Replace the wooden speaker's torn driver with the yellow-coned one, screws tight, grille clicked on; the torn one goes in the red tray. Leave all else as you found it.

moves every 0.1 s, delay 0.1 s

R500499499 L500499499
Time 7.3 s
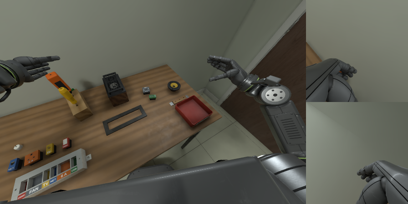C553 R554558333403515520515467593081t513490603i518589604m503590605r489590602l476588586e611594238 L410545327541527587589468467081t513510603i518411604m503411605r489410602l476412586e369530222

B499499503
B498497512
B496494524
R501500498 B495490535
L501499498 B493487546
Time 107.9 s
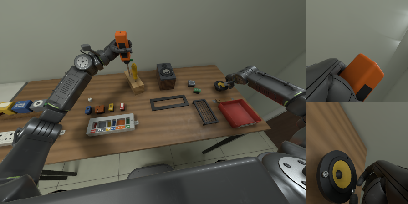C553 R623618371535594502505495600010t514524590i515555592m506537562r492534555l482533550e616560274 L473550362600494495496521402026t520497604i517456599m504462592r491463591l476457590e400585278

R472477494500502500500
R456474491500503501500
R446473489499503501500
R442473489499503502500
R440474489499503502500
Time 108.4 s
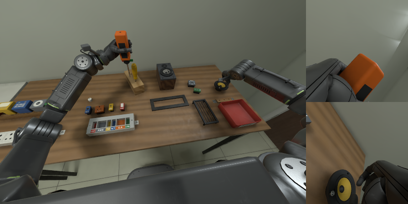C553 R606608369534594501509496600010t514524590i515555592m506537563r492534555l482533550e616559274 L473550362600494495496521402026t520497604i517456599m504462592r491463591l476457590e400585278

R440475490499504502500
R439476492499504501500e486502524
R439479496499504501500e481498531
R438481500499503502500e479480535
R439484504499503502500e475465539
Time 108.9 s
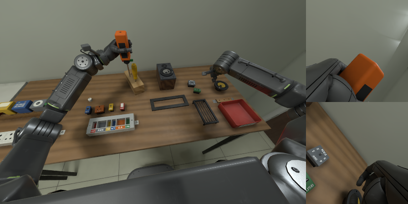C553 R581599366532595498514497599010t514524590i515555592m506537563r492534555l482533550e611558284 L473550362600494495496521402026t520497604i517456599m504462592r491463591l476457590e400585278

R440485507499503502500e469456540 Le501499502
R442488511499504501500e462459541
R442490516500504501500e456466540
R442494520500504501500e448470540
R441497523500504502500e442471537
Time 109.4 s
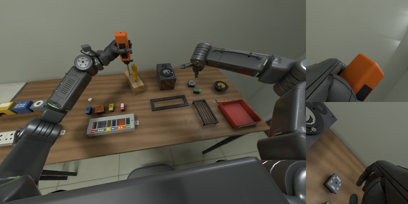C553 R556595372530595495520499598010t514524590i515555592m506537563r492534555l482533550e595542301 L473550362600494495496521402026t520497604i517456599m504462592r491463591l476457590e400585278

R441498525499504502500e436473534
R442498525500504502500e433476529
R448501522e437484523
R459506517501502501500e449495517
R474509511
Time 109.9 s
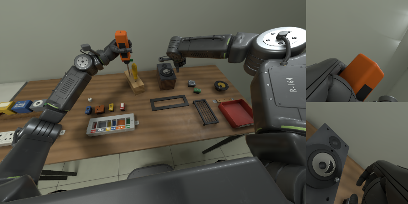C553 R533595382527596493525500597010t514524590i515555592m506537563r492534555l482533550e570532312 L473550362600494495496521402026t520497604i517456599m504462592r491463591l476457590e400585277

R487507505500501501500
hold
hold
hold
hold
hold
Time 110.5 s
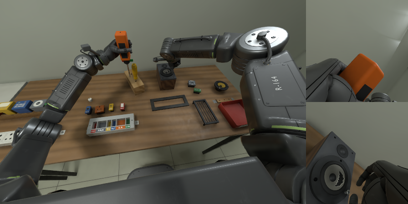C553 R530598384527596493526500597010t514524590i515555592m506537563r492534555l482533550e566534313 L473550362600494495496521402026t520497604i517456599m504462592r491463591l476457590e400585277

hold
R502499498
hold
R502499499
hold
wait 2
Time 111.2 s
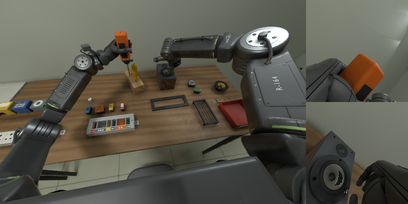C553 R530598384527596493526500597010t514524590i515555592m506537563r492534555l482533550e566534313 L473550362600494495496521402026t520497604i517456599m504462592r491463591l476457590e400585277

R500505498
R499510497
R499513497
R499512498
R500508499
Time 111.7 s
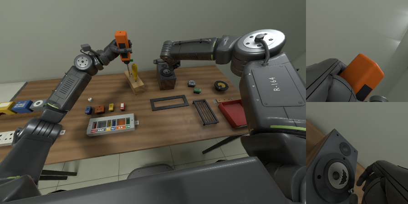C553 R530601384527596493525500597010t514524590i515555592m506537563r492534555l482533550e566536314 L473550362600494495496521402026t520497604i517456599m504462592r491463591l476457590e400585277

hold
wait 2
Rt500503500i500497500
Rt500505500i501495500
Ri501495500
Ri501495500
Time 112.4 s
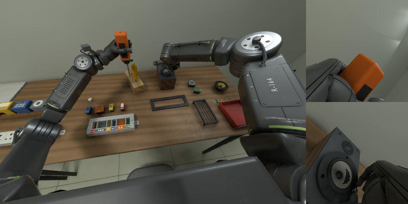C553 R530603384527596493526500597005t514527590i515552592m506537563r492534555l482533550e566536314 L473550362600494495496521402026t520497604i517456599m504462592r491463591l476457590e400585277

Ri500495500
Rt500496500i500495500
Ri500495500
Rt500500499i500500499m500500499
Rr500500499l500500499
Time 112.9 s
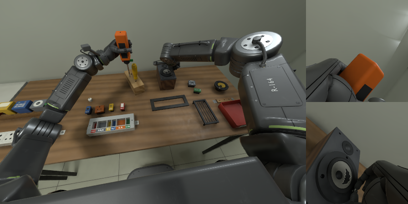C553 R530602384527596493526500597004t514525591i515546592m506537563r492534555l482533550e566536314 L473550362600494495496521402026t520497604i517456599m504462592r491463591l476457590e400585277

Rt500502500i500501499
Rt500501500i500499500m500500499
Ri500499500
hold
Rt500501500
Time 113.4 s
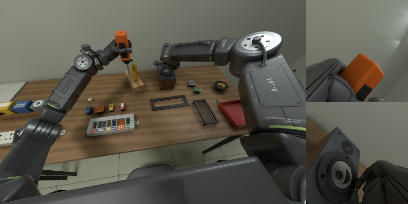C553 R530603384527596493526500597002t514527590i515547592m506537561r492533555l482533549e566536314 L473550362600494495496521402026t520497604i517456599m504462592r491463591l476457590e400585277

Ri500499500
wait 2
R500497498
R500495498i500499499
R500493498
R501492499
